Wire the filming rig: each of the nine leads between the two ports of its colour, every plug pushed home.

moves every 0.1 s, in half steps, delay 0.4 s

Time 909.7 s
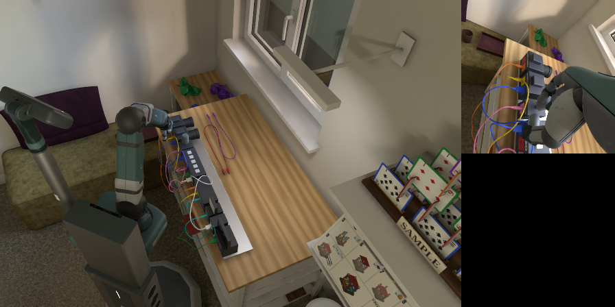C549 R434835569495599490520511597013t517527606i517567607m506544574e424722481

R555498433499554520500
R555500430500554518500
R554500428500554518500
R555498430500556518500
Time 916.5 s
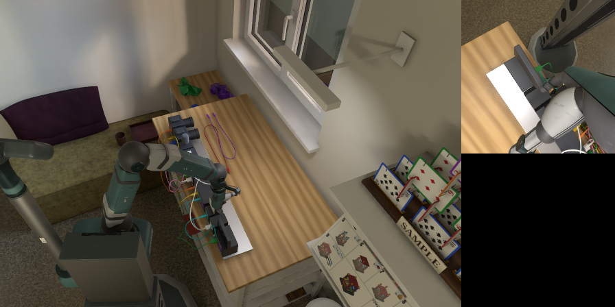C549 R511830471552574541444567451072t515488623i515605624m506544574e434718436

B483499547
B487499537
B491499528
R500502500 B494499517
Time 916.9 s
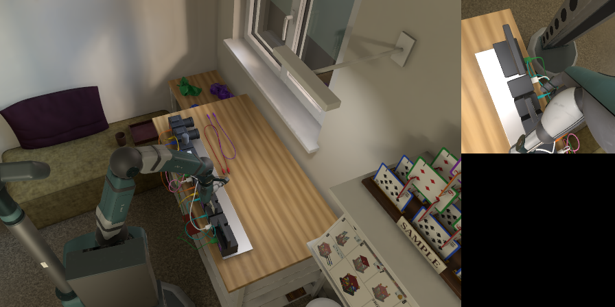C549 R497830481542574552455567440072t515488623i515605624m506544574e429718430

R502500499 B499499506
B506499501
B515499501
B524500502
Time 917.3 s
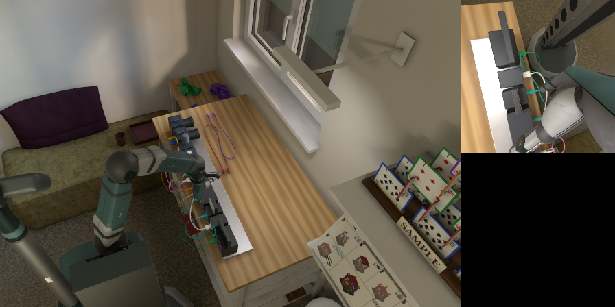C549 R489830485536574556463567436072t515488623i515605624m506544574e427718426

B533500504
B542500504
B549500504
B555500503
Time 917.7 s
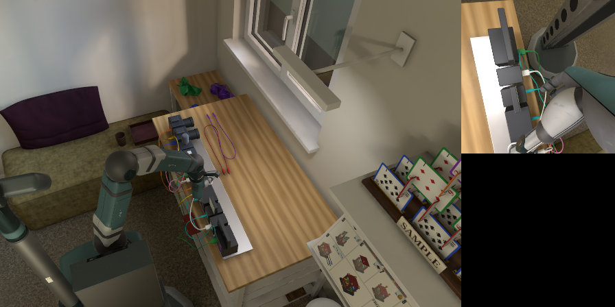C549 R488830487536574557463567435072t515488623i515605624m506544574e426718428

B560500503
B565500502
B567500502
B570500502
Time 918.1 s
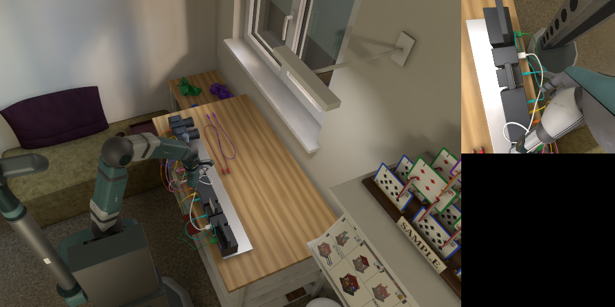C549 R480830503535574557463567435072t515488623i515605624m506544574e419718444

B570501502
B569501502
B566501500
B563500499
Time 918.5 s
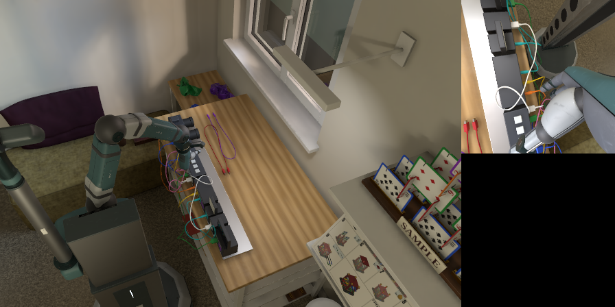C549 R469830528535574557463567435072t515488623i515605624m506544574e408718469

B558500499
B553500500
B546500501
B538500500
